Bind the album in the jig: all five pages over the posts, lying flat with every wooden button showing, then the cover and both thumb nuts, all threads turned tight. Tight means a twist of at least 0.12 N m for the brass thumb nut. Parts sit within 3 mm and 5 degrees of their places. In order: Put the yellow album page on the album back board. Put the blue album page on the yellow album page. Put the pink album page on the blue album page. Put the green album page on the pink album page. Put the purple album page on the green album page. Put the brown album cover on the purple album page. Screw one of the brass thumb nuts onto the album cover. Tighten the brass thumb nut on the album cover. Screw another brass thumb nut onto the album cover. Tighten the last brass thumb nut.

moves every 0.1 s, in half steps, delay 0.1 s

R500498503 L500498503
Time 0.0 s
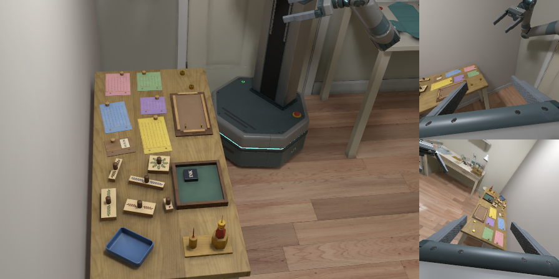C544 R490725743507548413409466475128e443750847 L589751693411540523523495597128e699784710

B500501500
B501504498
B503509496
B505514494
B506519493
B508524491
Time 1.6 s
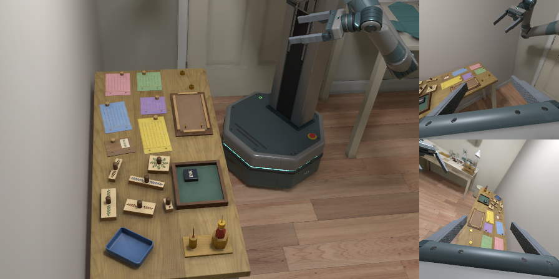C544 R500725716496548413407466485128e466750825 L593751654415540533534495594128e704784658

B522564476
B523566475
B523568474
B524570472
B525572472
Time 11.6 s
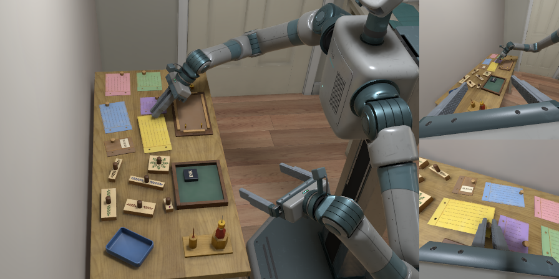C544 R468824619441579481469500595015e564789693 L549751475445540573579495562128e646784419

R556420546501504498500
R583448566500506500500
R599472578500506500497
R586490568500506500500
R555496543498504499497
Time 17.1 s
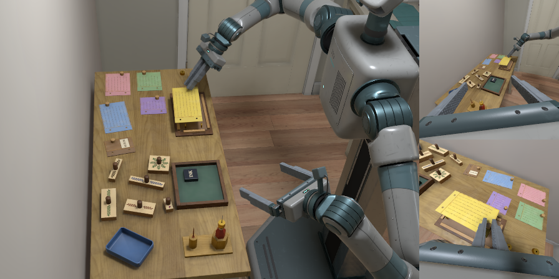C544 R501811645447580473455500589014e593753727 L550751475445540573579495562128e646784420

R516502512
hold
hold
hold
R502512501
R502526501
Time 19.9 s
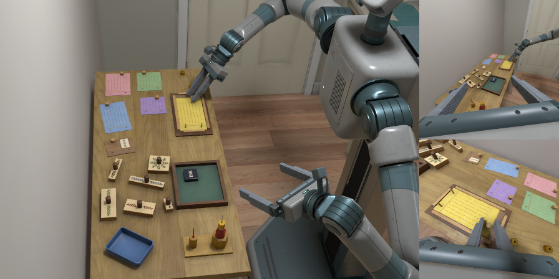C544 R503826647447580472454501589029e597758726 L549751475445540573579495562128e646784419

R466424495499504504500
R430434491498504503500
R399456488498504503500
R376476483498504503500
R369486483498504503500e410578437
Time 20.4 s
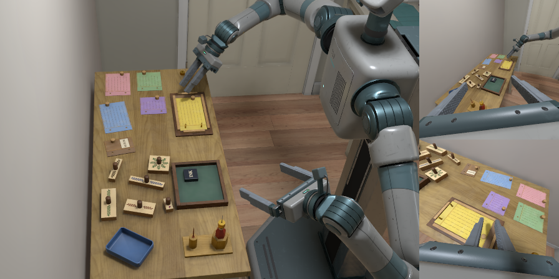C544 R493814646445579473456500590032e591761724 L550751475445540573579495562128e646784419

R366490484498504506500e407564434
R367494485498504506500
R367496485498504506500
R367498485498504506500
R367500485498504506500
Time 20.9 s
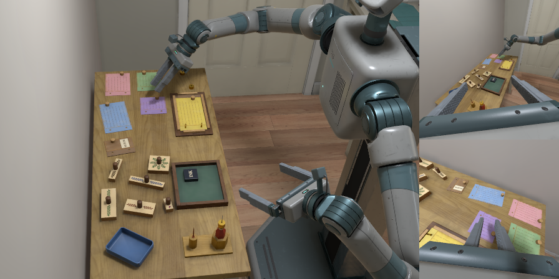C544 R465812642442577473458501591032e572774710 L549751475445540573579495562128e646784419

R366500486500506507500
R366502486500506507500
R369506486500506507500
R378518487498506506500
R395530490
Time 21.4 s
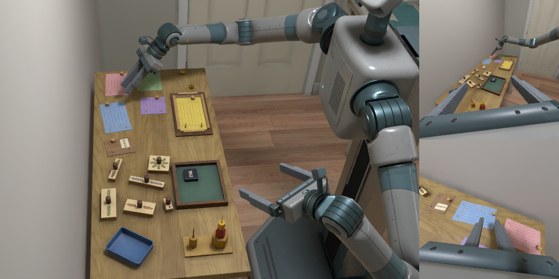C544 R437813638439574473460501592032e553779693 L549751475445540573579495562128e646784419

R426540496499504504500
R461542499499504504500
R486530502
R499516504
hold
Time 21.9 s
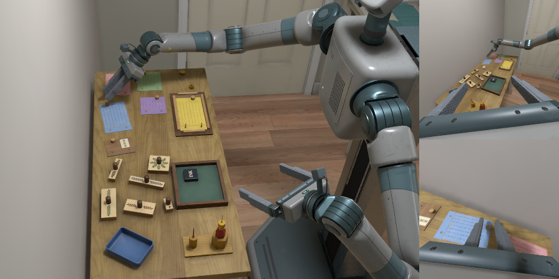C544 R422820636437573474463501593032e545780682 L549751475445540573579495562128e646784419

hold
hold
hold
R497512500502500501500
R494528498
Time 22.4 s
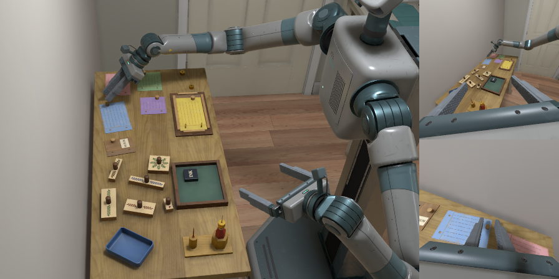C544 R422821636436572474463501593032e545781682 L549751475445540573579495562128e646784419

R494542495
R495542496
R498530499
R502516501
hold
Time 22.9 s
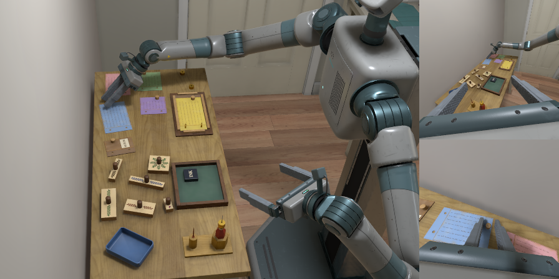C544 R421828635436572475463500593032e545783679 L549751475445540573579495562128e646784419

hold
hold
R502498501500500500495
hold
R502498501500500500495
R503498500500500500495
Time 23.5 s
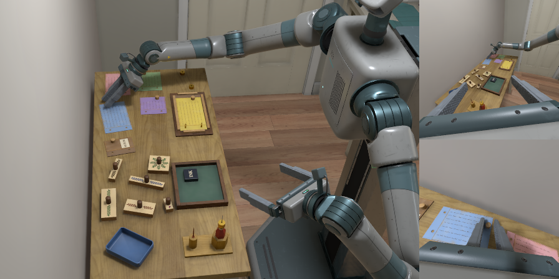C544 R421829635436572475463500593025e545783679 L549751475445540573579495562128e646784419

R503498500500500500495
R503498500500500500495
R502498501500500500495
R502498501500500500495
R502498501500500500495
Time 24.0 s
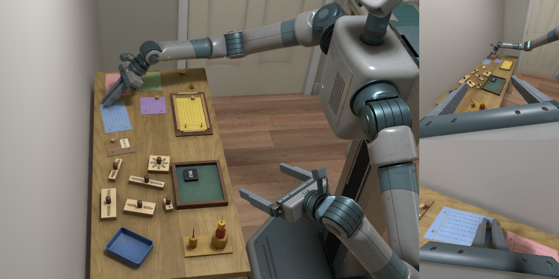C544 R421829635436573475463500593015e545783679 L549751475445540573579495562128e646784419

hold
R502498501500500500495
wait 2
R502482501
R502462501
R506426502
R516404502
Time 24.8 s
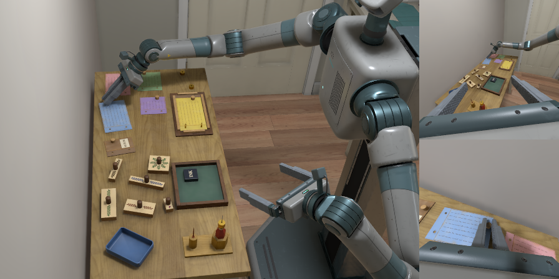C544 R421825635436573475463500593015e545783680 L549751475445540573579495562128e646784419

R552406503499502502500
R590430506500504500500
R624460507498506499500
R638478507498508499500
R643490508498508499500
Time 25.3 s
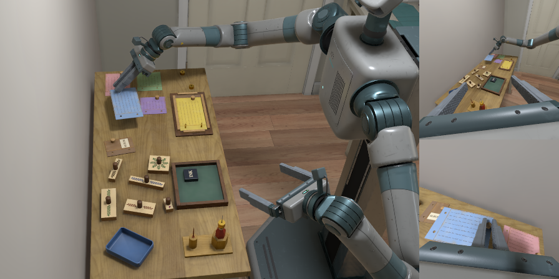C544 R435810636435572477466499594015e551779690 L549751475445540573579495562128e646784419

R643496508500508500500
R646500507500508500500
R646502507498508499500
R646506507498508499500
R645508509498508499504
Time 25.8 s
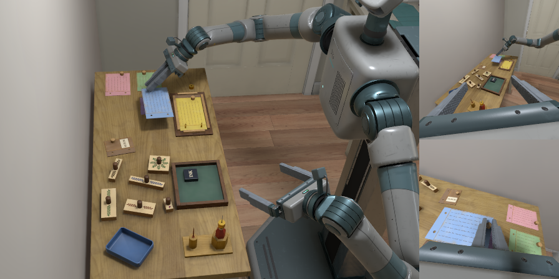C544 R465810639433572481472500596015e570780705 L549751475445540573579495562128e646784419

R640510508
R631510507501506498500
R605510505501506498500
R576508504
R545506503
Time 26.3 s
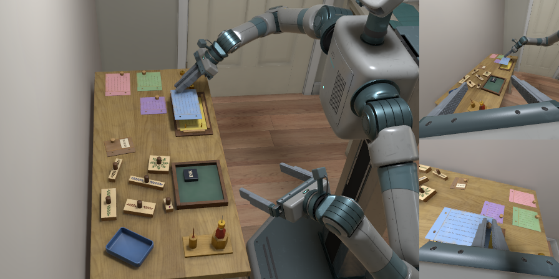C544 R491811640433572484476499597015e588776716 L550751475445540573579495562128e646784419

hold
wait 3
R503498500
hold
R504498498
hold
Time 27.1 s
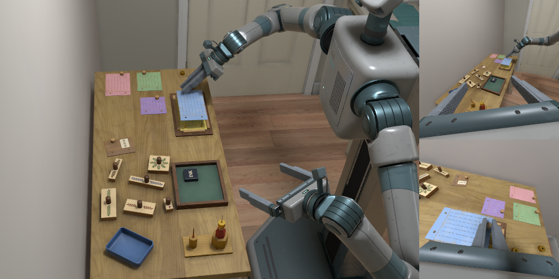C544 R495812641433572484477500597015e592775718 L549751475445540573579495562128e645784419

hold
hold
R502500501
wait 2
R502514501
R502530501
R502542501
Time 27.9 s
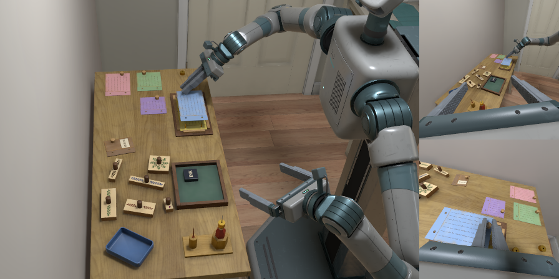C544 R495813640433572484477500597015e592775717 L549751475445540573579495562128e645784419

R503544502500502500500
R503540502
R503536502
R502534501e509512494
R502530501
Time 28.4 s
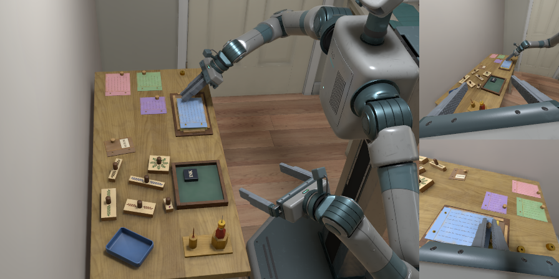C544 R495822641433573485478500597015e595779716 L549751475445540573579495562128e645784419

R502522501
hold
hold
R502502501500500500500
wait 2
R502502501500500500515
